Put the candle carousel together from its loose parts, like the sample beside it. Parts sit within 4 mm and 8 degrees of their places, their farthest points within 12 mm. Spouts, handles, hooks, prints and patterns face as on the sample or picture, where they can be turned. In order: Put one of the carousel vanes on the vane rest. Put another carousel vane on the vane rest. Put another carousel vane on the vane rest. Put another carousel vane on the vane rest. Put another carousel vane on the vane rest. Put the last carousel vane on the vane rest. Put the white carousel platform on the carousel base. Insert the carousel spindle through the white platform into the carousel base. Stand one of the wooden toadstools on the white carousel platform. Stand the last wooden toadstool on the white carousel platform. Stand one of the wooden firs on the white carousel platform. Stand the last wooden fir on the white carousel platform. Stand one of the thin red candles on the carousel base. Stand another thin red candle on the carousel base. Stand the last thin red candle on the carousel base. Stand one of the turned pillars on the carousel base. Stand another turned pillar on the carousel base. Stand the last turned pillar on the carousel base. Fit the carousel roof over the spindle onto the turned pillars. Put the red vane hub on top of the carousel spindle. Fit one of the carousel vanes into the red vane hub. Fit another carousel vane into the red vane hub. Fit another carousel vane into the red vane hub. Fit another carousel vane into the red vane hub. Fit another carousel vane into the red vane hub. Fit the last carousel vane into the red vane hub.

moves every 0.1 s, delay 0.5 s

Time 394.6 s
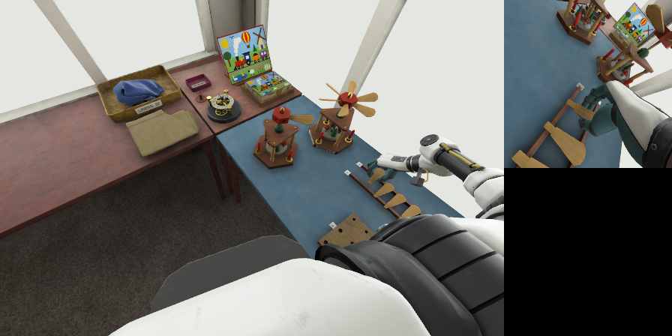C556 R624669350500600500433500574021t516528625i524562625m506564626r490541557l479541552e612578274

R459466512500492504500
R459466512501493505500
R459467512502494505500
R459467512503494504500
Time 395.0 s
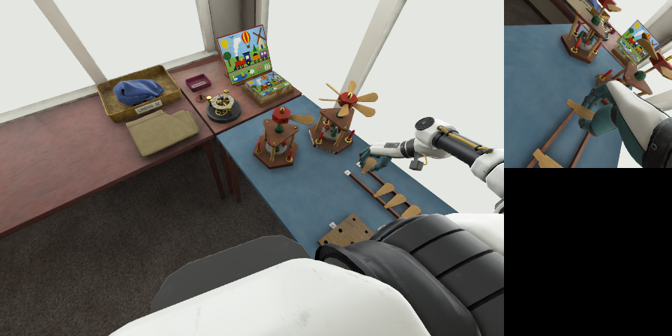C556 R608654356494600497424498565021t516528625i524562625m506564626r490542556l478542551e614567277

R459466513504495504500
R461466514504496504500
R462467516505497504500
R463468518507498505500
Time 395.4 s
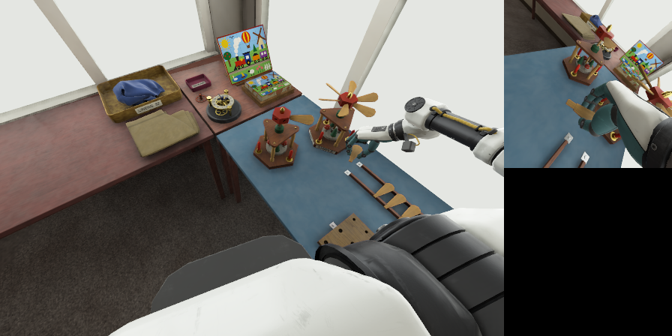C556 R593643361489599496418493557021t516528625i524562625m506564626r490542556l478542551e614562280

R464469522509500505500
R466472527510502505500t500518495r500501500
R469477533511504505500
R473483538512506505500
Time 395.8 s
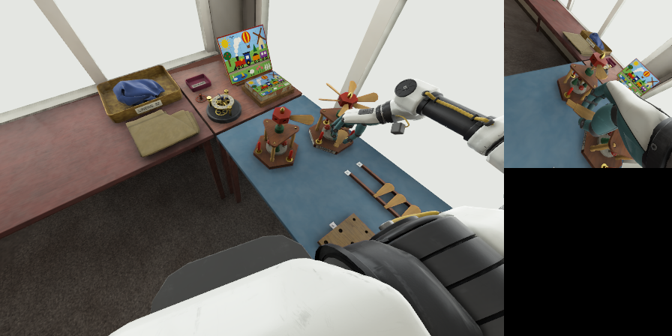C556 R576629368484599500415486551021t516528625i524562625m506564626r490542556l478542551e614561281

R476492543513508505500
R477501544512509505500
R479511540511510505500
R483518534509511504500
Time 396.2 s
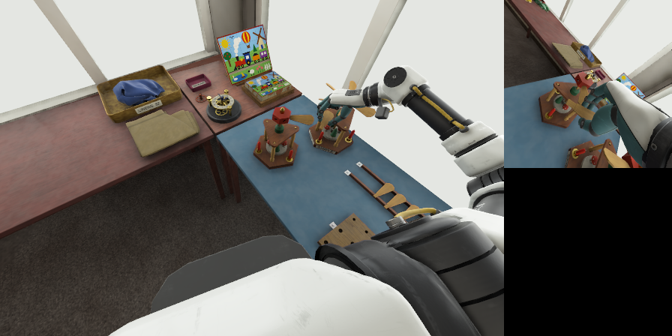C556 R561616379477596514417473549021t515528625i524562625m506564626r490543556l478542551e610573284

R488519523507509503500
R491517513504506502500
R495512505502504501500
R496508502502503501500
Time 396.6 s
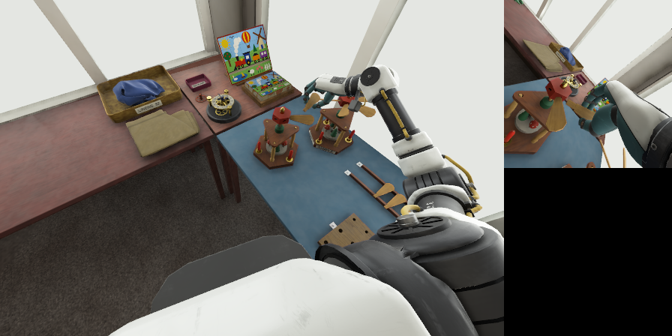C556 R551614398472590533425459552021t515528625i524562625m506564626r490543556l478542551e595592292

R498504500
hold
hold
hold
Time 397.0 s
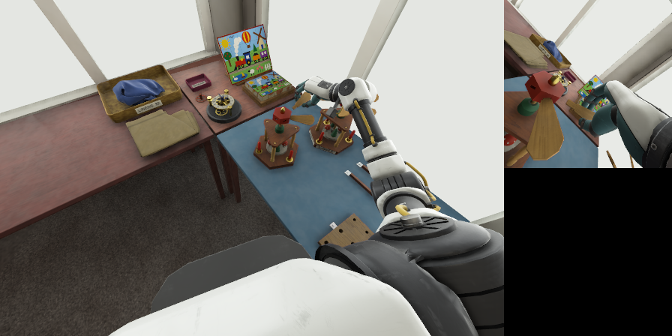C556 R546622408473586543434451557021t515528625i524562625m506564626r490543556l478542551e581603296

hold
hold
hold
R500498498t500518495i499493498m499488495
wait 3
R496499497502502498500
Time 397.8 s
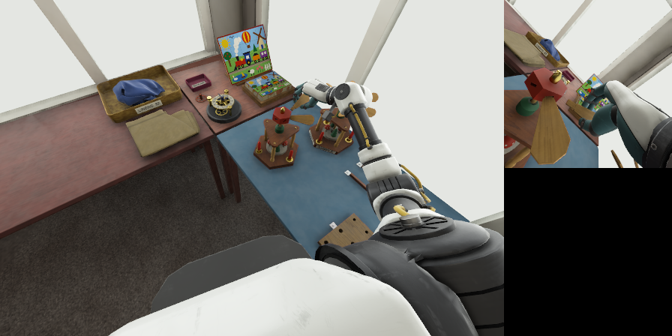C556 R546623409473586544435450557021t515528625i524562625m506564626r490543556l478542551e581604296

R492498495503503496500
R491498494504503496500
R493497495504503497500
R494498495
R494497495
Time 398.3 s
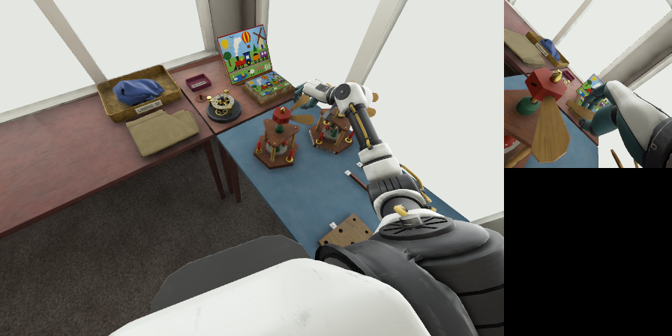C556 R546623408473586544435450557021t515528625i524562625m506564626r490543556l478542551e581604296

R495498495
R495498495
R496497496
R497496497
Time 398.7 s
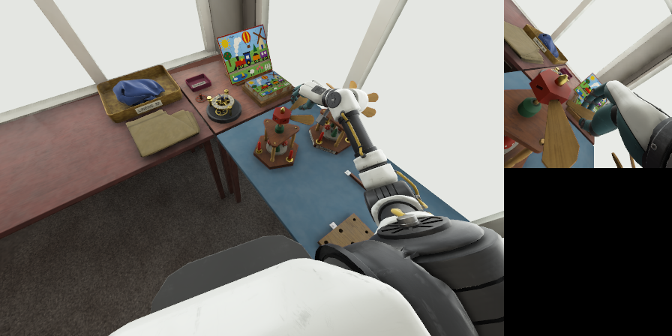C556 R544623407479584549435451557021t515528625i524562625m506564626r490543556l478542551e580607292

R497498497
R497500497
R497500497
R497498497
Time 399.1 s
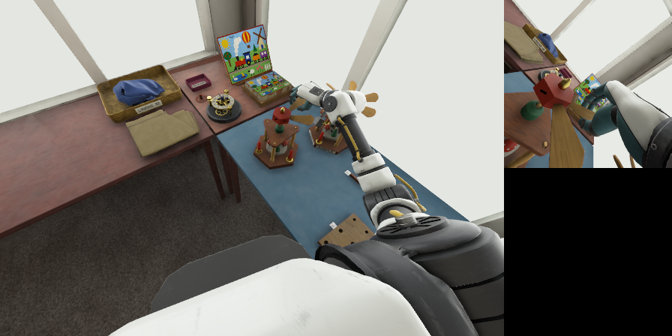C556 R542623405480584550435450557021t515528625i524562625m506564626r490543556l478542551e579609291

R497497497
R497498497
R496498497
R496498497
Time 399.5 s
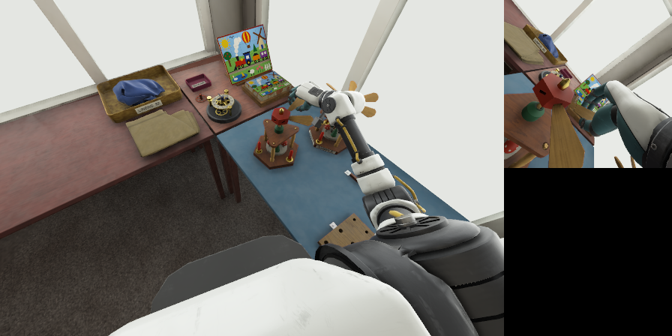C556 R541623405480584550435450557020t514528625i524562625m506564626r490543556l478542551e579609290

hold
R498499498
hold
hold
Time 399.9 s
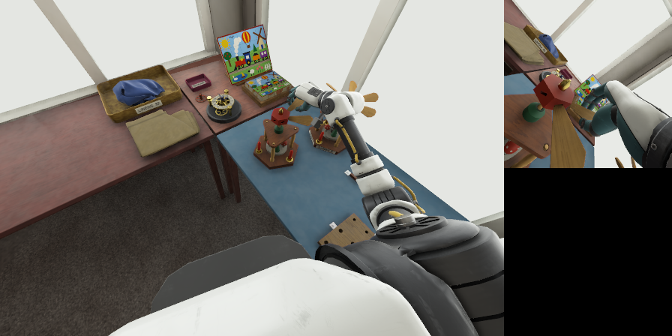C556 R540623404480584550435450557020t514528625i524562625m506564626r490543556l478542551e579610290

hold
R497498496t502518495m500487494
R495498494501501499500
R493499493
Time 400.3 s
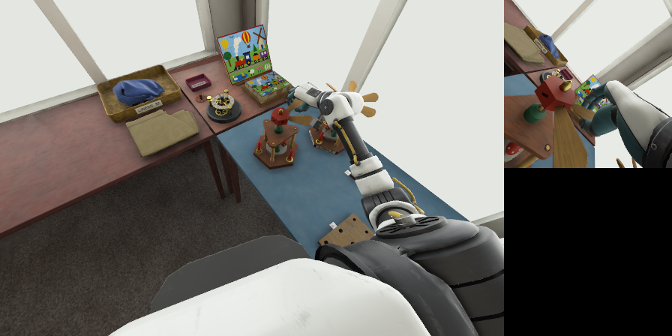C556 R539623404480584550435450557020t514528625i524562625m506564626r490543556l478542551e579610290

R493499494501501500500
R495499495
hold
hold
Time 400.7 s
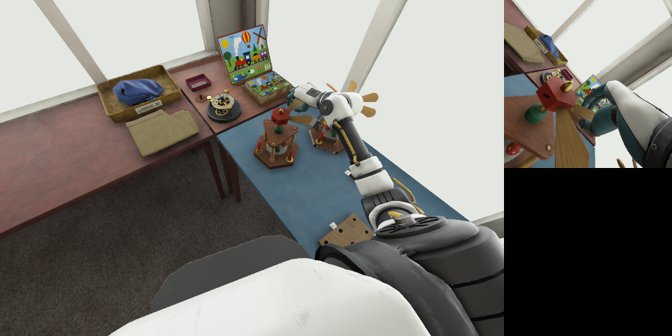C556 R539623403480584550435450557020t514528625i524562625m506564625r490543556l478542551e579610289

hold
hold
hold
R503499502498500501500
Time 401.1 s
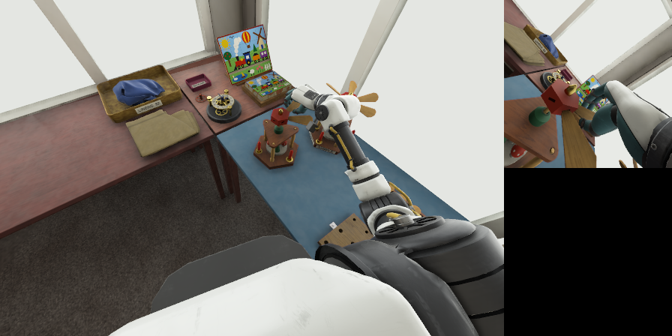C556 R537623401481584551435450558020t514527625i524562625m507564625r490543556l478542551e578612287

R507501505495502503500
R508501502496508503500
R506499496498513501500
R503498491500517500500
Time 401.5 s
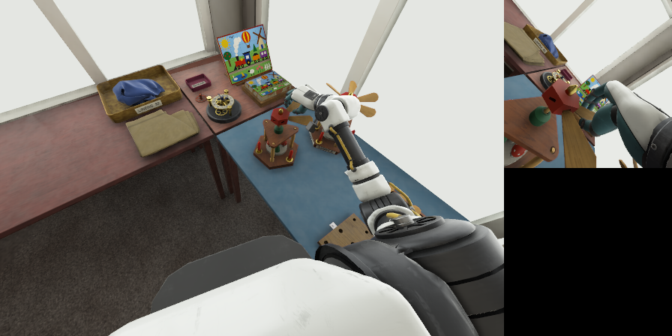C556 R537623401481584551435450558020t514527625i524562625m507563625r490543556l478542551e578612287

R502498490501519500500
R502498489501519500500
R501498489500519499500t502519495i499494499
R500498490500520499500
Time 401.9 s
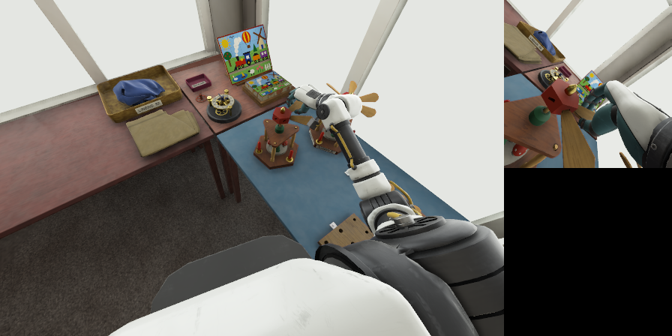C556 R540625402482586548442451565020t515527625i524562625m507563625r490543556l478542551e578611288

R500499490500519500500
R499499490500519500500
R498499490500519499500
R497499490500520499500
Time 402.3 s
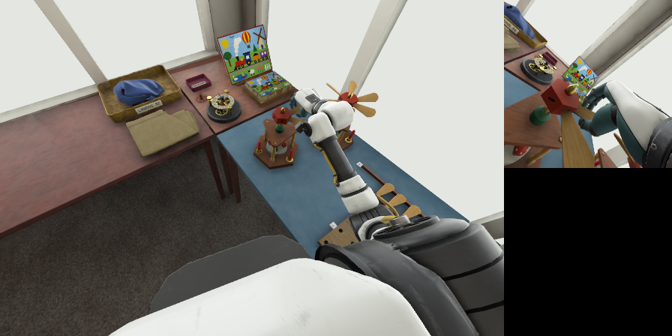C556 R542624398497585552464451579020t515527625i524562625m507563625r490543556l478542551e570620281

R497499490500519499500
R497499491500519499500
R497499492500518499500
R496498493500515500500
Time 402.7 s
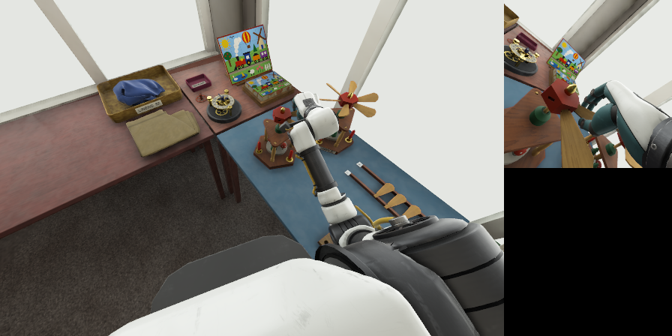C556 R543624395510586551485451586020t515527625i524562626m507563625r490543556l478542551e561624278

R497498494500511500500t501514496i499495498m499491496
R498498496500507500500t500505499i500498500m500497499
Rt500499500i500501500m500501500
Rt500497500i500503500m500503500
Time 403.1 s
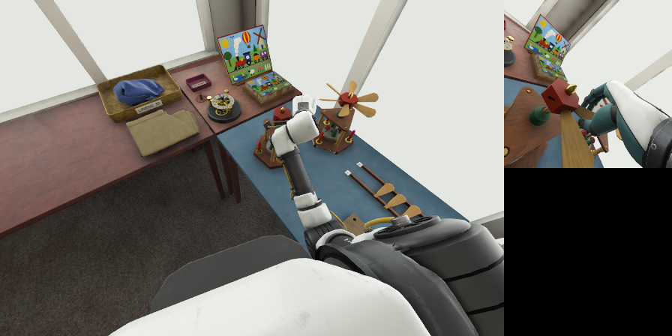C556 R543624390526585545512451586020t515527625i524562626m507563625r490543556l478542551e542628276

Rt500495500i500505500m500505500
Rt500491500i500513500m500511500r500498503l501498503
Rt500495500i500510500m500508500r500498506l501497504
Rr500499504l500499504
